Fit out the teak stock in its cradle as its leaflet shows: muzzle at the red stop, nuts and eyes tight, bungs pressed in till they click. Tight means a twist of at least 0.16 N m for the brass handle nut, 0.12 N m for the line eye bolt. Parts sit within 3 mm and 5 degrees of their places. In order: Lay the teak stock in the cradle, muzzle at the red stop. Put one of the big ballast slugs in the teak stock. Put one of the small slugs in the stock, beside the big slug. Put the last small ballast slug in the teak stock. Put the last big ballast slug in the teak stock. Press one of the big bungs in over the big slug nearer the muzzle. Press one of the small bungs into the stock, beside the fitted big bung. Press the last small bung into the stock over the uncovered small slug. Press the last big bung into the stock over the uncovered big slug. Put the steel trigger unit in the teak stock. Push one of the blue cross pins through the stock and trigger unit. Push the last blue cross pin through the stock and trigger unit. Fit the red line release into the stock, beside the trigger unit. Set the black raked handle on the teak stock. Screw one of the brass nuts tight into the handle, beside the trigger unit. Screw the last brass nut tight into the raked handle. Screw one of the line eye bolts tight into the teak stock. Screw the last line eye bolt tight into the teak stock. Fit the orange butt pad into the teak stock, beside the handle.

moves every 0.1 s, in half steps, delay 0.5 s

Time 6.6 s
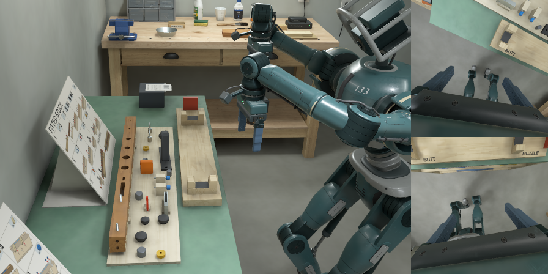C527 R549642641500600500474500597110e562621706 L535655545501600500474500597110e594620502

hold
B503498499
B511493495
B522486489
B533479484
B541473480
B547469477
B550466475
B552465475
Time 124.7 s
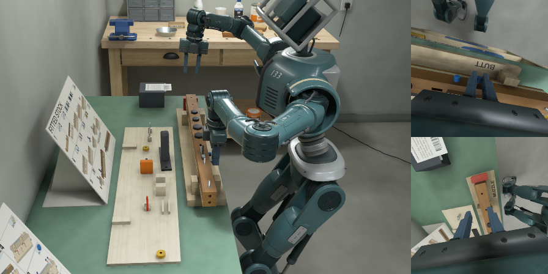C527 R491663702492599490599508507035e544631759 L513696582500600500510500400012e538637511

L498498500500500500511
hold
hold
hold
hold
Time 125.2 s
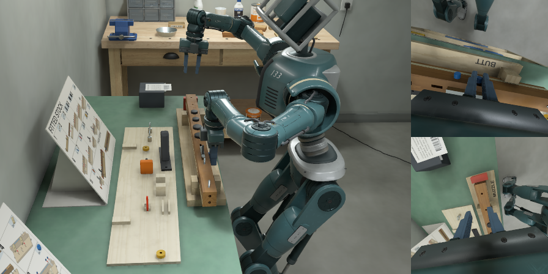C527 R491663702492599490599508507035e544631759 L513696582500600500510500400012e538637511

L508494501
L512486501e504486498
L508480501
L502474500500500500503
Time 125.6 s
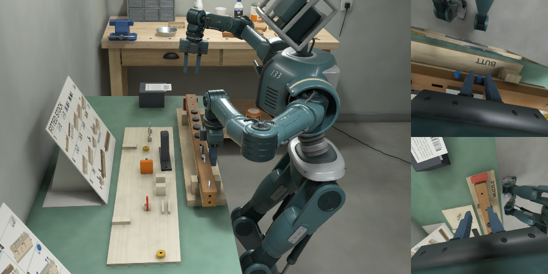C527 R491663702492599490599508507035e544631759 L512695582500600500510500400023e538637511

L496462496500504500500
L487448489500512500500
L468450475500530500500
L451460460500546500500
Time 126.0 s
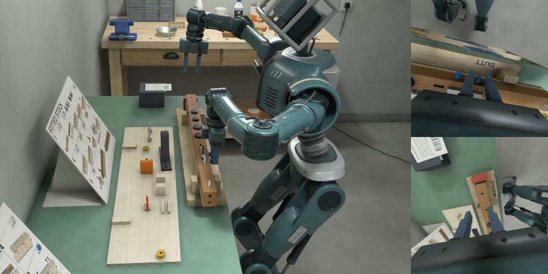C527 R491663702492599490599508507035e544631759 L514693582500600500510500400023e538635511

L438480451498556500500
L432498446498560500500
L430510446500564500500
L430518444500564502500
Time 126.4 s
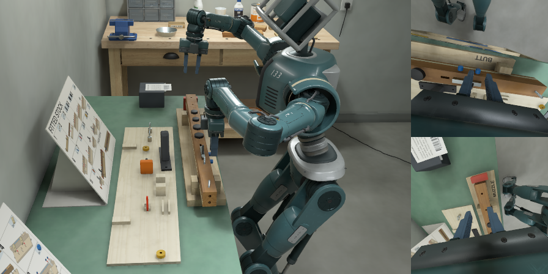C527 R491663702492599490599508507035e544631759 L510683579500600500498500400026e540631510

L430524444498564502500e496510502
L430528444498564502500e492504505
L428532446498564502500
L428536446500564502500
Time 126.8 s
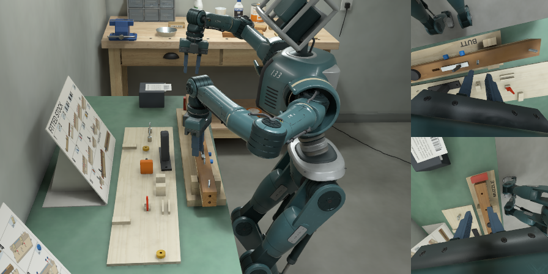C527 R491663702492599490599508507035e544631759 L498681569500600500461500408026e542633509

L430540446500564502500
L432542448498562502500
L443540457498550502500
L460534469500536502500
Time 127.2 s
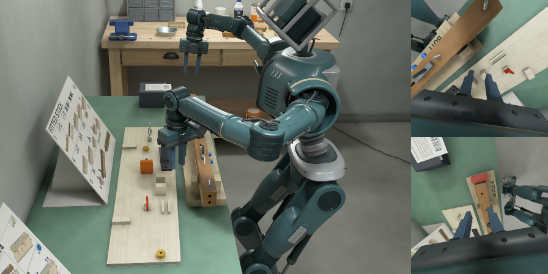C527 R491663702492599490599508507035e544631759 L481687555500600500419500442026e540636509

L479518484500520502500
hold
L498500500
hold
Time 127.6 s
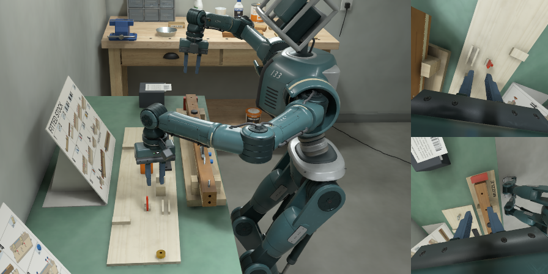C527 R491663702492599490599508507035e544631759 L467696544500600500402500482026e535639513

L500500500
hold
hold
L500518500
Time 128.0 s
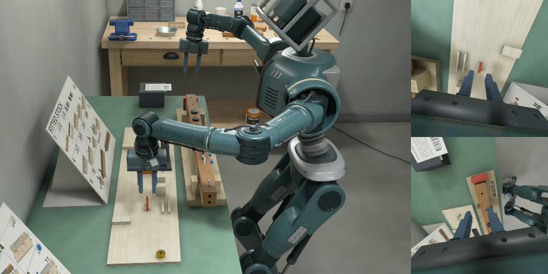C527 R491663702492599490599508507035e544631759 L464699542500600500400500491026e534640514

L498538498
L498540498
L500532500
L500526500
L500522500
L500512500
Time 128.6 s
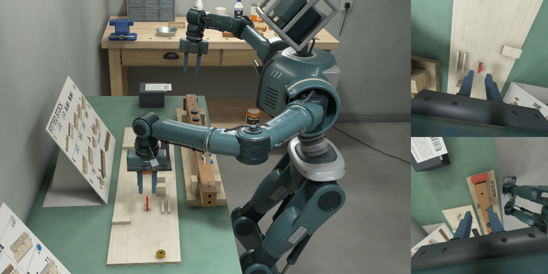C527 R491663702492599490599508507035e544631759 L464701542500600500400500490026e534642514

hold
hold
L500500500500502500473
hold
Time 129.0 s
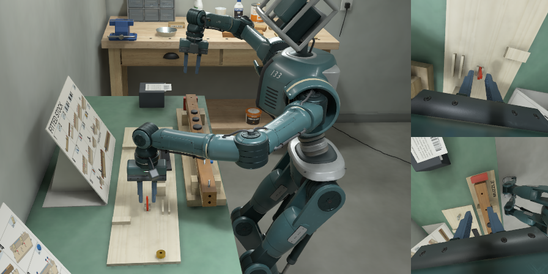C527 R491663702492599490599508507035e544631759 L464708542500600500400500490026e533644514

hold
hold
hold
hold
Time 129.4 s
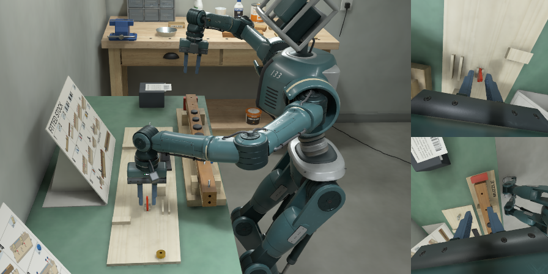C527 R491663702492599490599508507035e544631759 L464709542500600500400500491026e534645514

hold
hold
L500480500
L502462502
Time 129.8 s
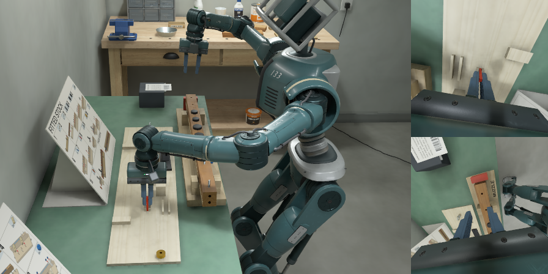C527 R491663702492599490599508507035e544631759 L464709542500600500400500491005e534645514

L511452517
L523452534
L534452553
L543456568e500478500
L548460574500500498500e498474504
L548464578e493478507
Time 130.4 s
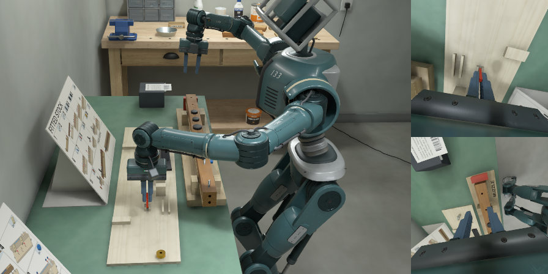C527 R491663702492599490599508507035e544631759 L464704543499600500400499491005e534642513

L550466578e489490509
L550466578e485488513
L550472578e480484518
L550474580e476484524
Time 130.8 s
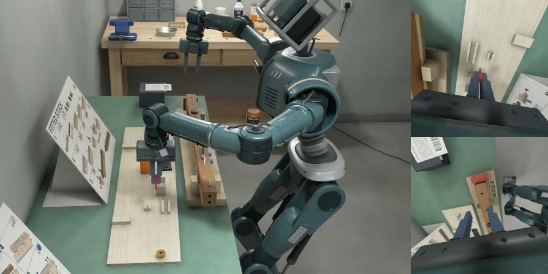C527 R491663702492599490599508507035e544631759 L472693555499600500400499491005e535637513

L549476582e471484530
L552480581e469480536
L552484581
L548490576
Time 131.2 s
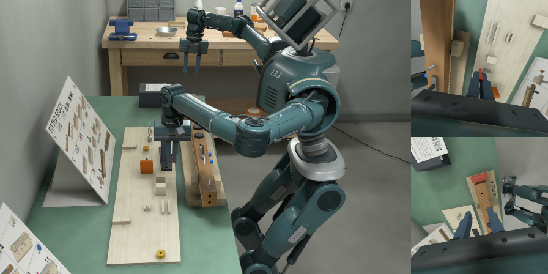C527 R491663702492599490599508507035e544631759 L483686572499600500400499491005e532634516

L535502557
L521512534
L509510515
L502504504
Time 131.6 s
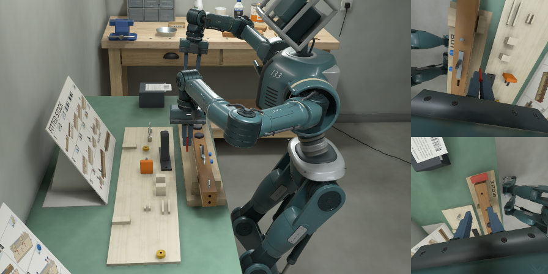C527 R491663702493599490599508507035e544631759 L494681590499600500400499491005e525630523

hold
L500500500
hold
hold
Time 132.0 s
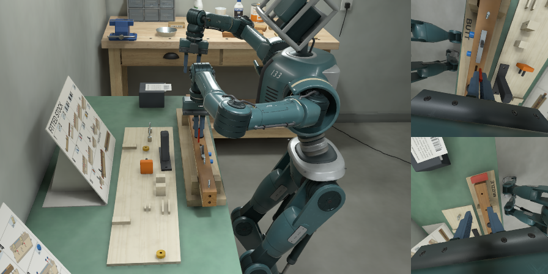C527 R491663702492599490599508507035e544631759 L501682601500600500400500491005e521630529

hold
L504510498500498498500
L508518499500496496500
L508516499
L502510500
L500508500
L500508500
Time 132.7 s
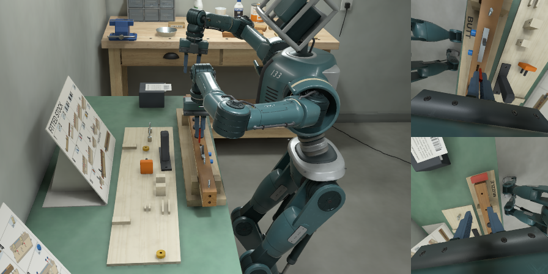C527 R491663702492599490599508507035e544631759 L501682601500600500400500491005e521630528

hold
hold
hold
L500512500
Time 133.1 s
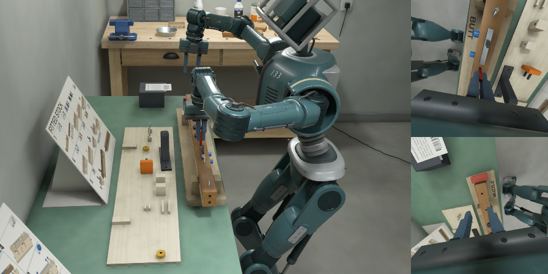C527 R491663702492599490599508507035e544631759 L502685601501600500401501489005e521632528

L500524500
L500522500
L500512500
hold
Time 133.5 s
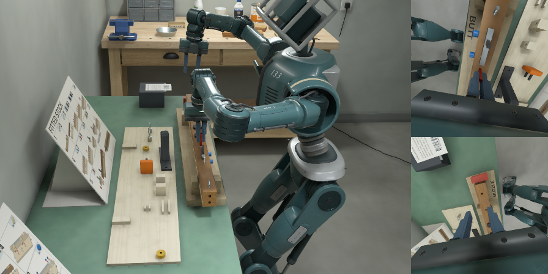C527 R491663702492599490599508507035e544631759 L502686601501600500401502489005e521632528

hold
hold
L500500500500500500515
hold
